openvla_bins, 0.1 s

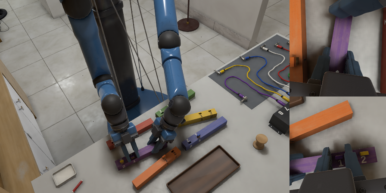R -47 230 918, 32 90 29, -90 38 -21, 27. L 35 203 961, -40 75 52, -43 -66 62, 29. Camera 1688, -10 -65 -75

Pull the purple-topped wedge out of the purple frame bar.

128 128 128 128 128 128 0 128 128 128 128 128 128 0
